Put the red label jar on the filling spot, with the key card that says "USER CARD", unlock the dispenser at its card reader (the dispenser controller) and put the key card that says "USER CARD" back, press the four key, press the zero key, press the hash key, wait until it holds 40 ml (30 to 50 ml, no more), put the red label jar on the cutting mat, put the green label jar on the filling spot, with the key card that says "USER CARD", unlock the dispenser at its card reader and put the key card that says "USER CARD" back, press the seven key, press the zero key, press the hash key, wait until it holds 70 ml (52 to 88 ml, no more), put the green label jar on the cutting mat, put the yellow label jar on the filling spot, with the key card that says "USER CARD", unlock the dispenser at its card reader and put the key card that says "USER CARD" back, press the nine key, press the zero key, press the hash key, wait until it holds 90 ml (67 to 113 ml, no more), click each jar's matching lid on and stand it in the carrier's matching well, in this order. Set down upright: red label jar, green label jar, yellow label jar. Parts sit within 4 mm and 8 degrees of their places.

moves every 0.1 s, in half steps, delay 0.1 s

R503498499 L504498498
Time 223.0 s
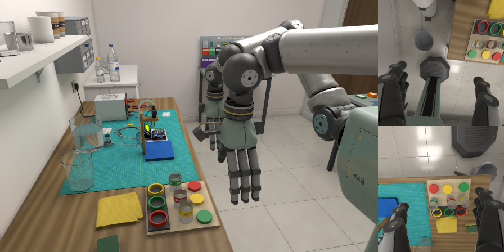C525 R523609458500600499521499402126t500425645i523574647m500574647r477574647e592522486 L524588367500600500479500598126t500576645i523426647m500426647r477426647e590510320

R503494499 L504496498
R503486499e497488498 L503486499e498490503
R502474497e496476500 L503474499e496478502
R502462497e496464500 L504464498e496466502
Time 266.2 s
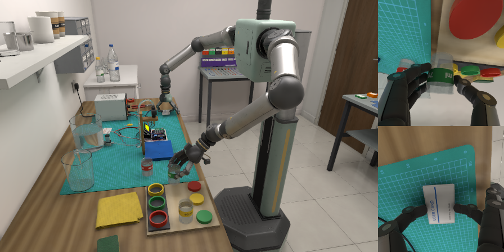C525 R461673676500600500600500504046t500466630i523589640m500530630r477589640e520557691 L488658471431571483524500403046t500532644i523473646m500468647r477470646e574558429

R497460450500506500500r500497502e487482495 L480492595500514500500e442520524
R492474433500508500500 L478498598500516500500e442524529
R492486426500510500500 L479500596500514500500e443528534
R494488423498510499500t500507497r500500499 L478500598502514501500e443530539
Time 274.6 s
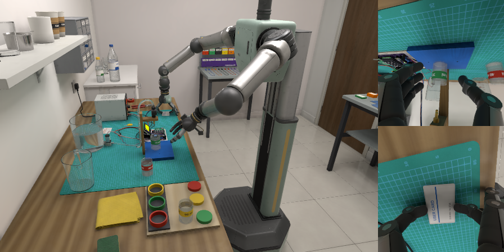C525 R460676675502600499600498505046t500467630i523588641m500530632r477581643e517558688 L483656542430571506491500400069t500544645i523458646m500457646r477458646e536576459

Rt500499502
Rt500497505m500504502r500496502
Rt500498504r500495502
Rt500499501m500503502r500495503
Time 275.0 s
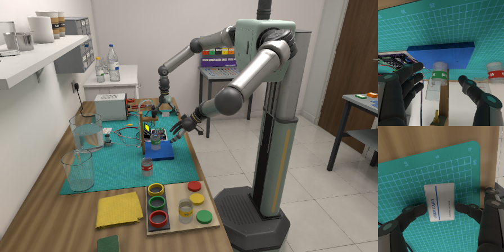C525 R460676675503600499600497504051t500464634i523588641m500533633r477581643e517558688 L483656542430571506491500400069t500544645i523458646m500457646r477458646e536576459

R507510500r500494503
hold
Rr500493503
hold
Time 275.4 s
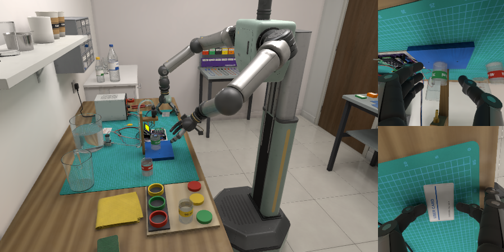C525 R461676675503600499600497504053t500464634i523588641m500535634r477581644e517558688 L483655542430571506491500400069t500544645i523458646m500457646r477458646e536576459

Rr500492504
hold
Rr500492504
Rr500491504
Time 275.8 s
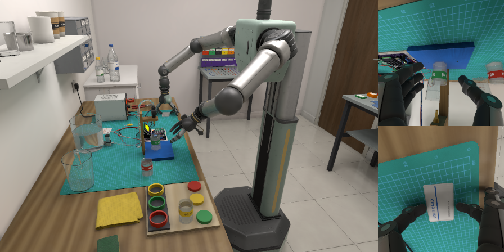C525 R461676675503600499600497504053t500464634i523588641m500535634r477580644e517558688 L483655542430571506491500400069t500544645i523458646m500457646r477458646e536576459

R505508499t500499501m500501501
R505498499t500495506i500507495m500506508r500499501
R505484496t500493510i500511492m500509512r500512494
R505464487t500490509i500511492m500510510r500513493
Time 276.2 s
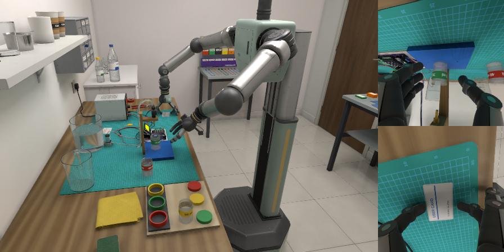C525 R461675675502600499600498505064t500460639i523593637m500541641r477582644e518557689 L483656543430571506491500400069t500544645i523458646m500457646r477458646e536576459

R505444471501498505500t500491506m500507505r500514492
R507450440501496503500i500505496r500511492
R510466411r500510492
R513480394500496500500t500499500i500504497r500508493e474496478
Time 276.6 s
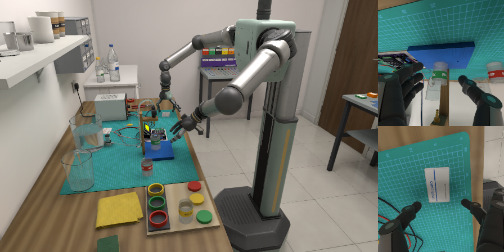C525 R463666664500600500600500507080t500450645i523600631m500548646r477597634e519554691 L483655543430571506491500400069t500544645i523458646m500457646r477458646e536576459

R511482389500494500500
R512482387500492500500
R513484390500494500500
R513484390500494500500i500502498
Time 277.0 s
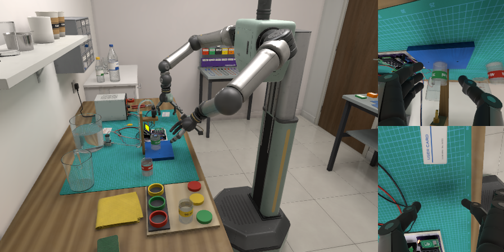C525 R465662640500600500599500511080t500451645i523601631m500548646r477602629e513554685 L483656543430571506491500400069t500544645i523458646m500457646r477458646e536576459

R514484388500494500500
R513486390500496500500
R512490387498496499500
R511494389e455510426
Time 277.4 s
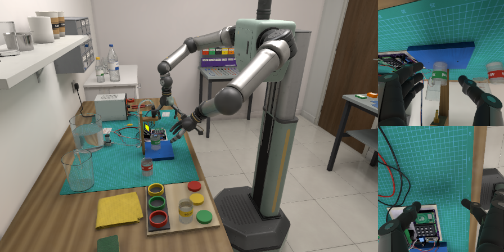C525 R468660619500600500599500515080t500451645i523601631m500548646r477602629e506556676 L483655543430571506491500400069t500544645i523458646m500457646r477458646e536576459

R512498391500498500500
R512498399
R513502413
R508502438
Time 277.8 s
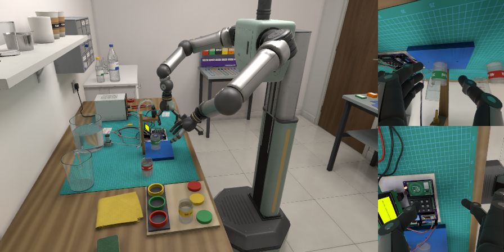C525 R470660597500600500599500516080t500451645i523601631m500548646r477602629e498559661 L483656542430571506491500400069t500544645i523458646m500457646r477458646e536576459

R505500464
R503498483
hold
hold
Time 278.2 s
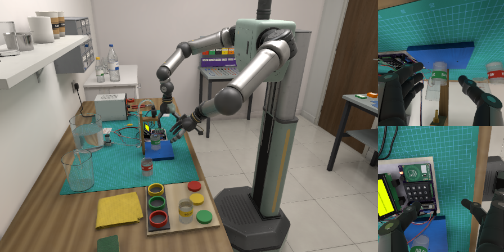C525 R471660590500600500599500516080t500451645i523601631m500548646r477602629e496561653 L483655542430571506491500400069t500544645i523458646m500457646r477458646e536576459

hold
hold
R502508501
R502516501
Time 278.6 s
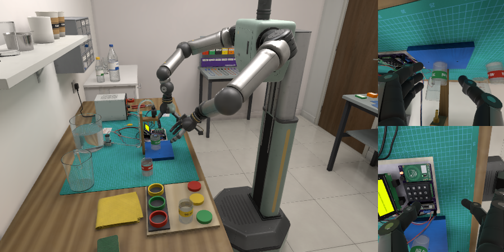C525 R471660590500600500599500516080t500451645i523601631m500548646r477602629e496561653 L483655542430571506491500400069t500544645i523458646m500457646r477458646e536576459

R502524501
R500528500
R503526499
R503520499
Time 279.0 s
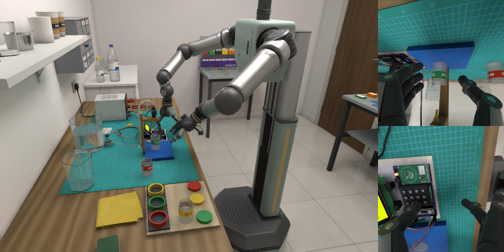C525 R471666590500600500599500516080t500451645i523601631m500548646r477602629e496564652 L483655542430571506491500400069t500544645i523458646m500457646r477458646e536576459

R502510501
R502502501
R502494501
R503484502
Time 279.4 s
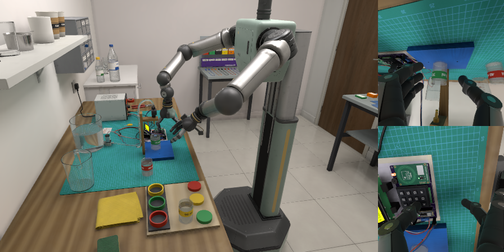C525 R471667590499600500599501516080t500451645i523601631m500548646r477602629e497564652 L483655542430571506491500400069t500544645i523458646m500457646r477458646e536576459

R507482508t500499500
R513484514
R515496518
R515506518
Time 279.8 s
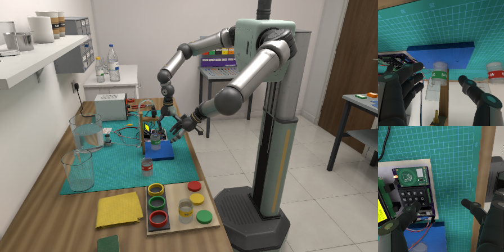C525 R472664592500600500599500516080t500450645i523601631m500548646r477602629e497563654 L483656542430571506491500400069t500544645i523458646m500457646r477458646e536576459

R510514510
R504516505
R502512501
hold
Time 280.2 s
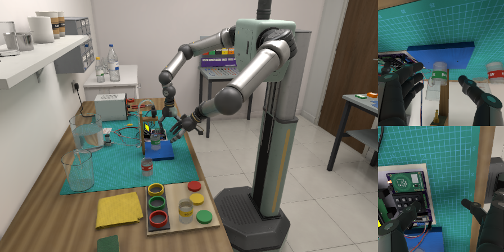C525 R473667594499600500599501516080t500450645i523601631m500548646r477602629e498564656 L483655542430571506491500400069t500544645i523458646m500457646r477458646e536576459

R502494501
R503486502
R501482505
R500482512
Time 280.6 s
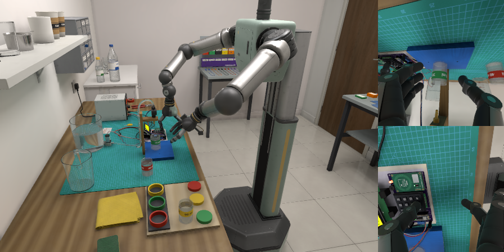C525 R473666594500600500599500516080t500450645i523601631m500548646r477602629e498564657 L483656542430571506491500400069t500544645i523458646m500457646r477458646e536576459

R498488515
R498494515
hold
R502498504
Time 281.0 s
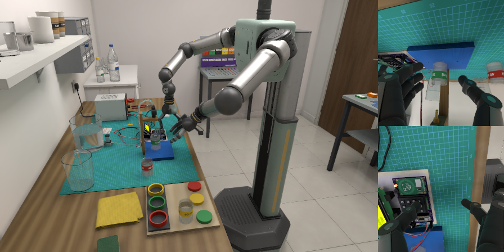C525 R473664597500600500599500516080t500450645i523601631m500548646r477602629e499562659 L483655542430571506491500400069t500544645i523458646m500457646r477458646e536576459

hold
hold
R501506498
R501512498
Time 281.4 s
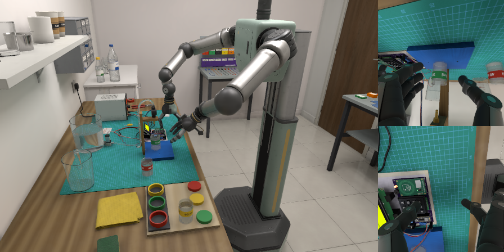C525 R473664597500600500599500516080t500450645i523601631m500548646r477602629e499562660 L483655542430571506491500400069t500544645i523458646m500457646r477458646e536576459

R502516501
R502514501
R503508499
hold
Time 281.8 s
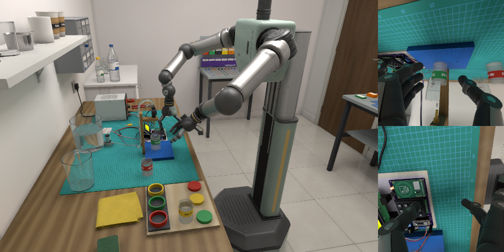C525 R473667597500600500599500516080t500450645i523601631m500548646r477602629e499564659 L483655542430571506491500400069t500544645i523458646m500457646r477458646e536576459

R503490499
R502476501t500501500
R496458507t500501500
R487450515
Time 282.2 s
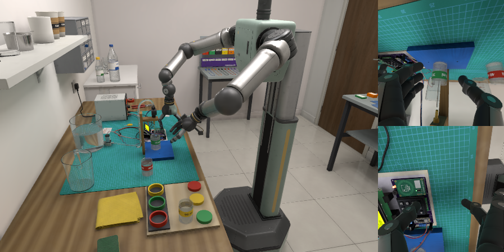C525 R472663598500600500599500516080t500450645i523601631m500548646r477602629e499562660 L483656542430571506491500400069t500544645i523458646m500457646r477458646e536576459

R469464533
R453486558
R442500577
R444504590t500501500i500502498m500498500e508484526
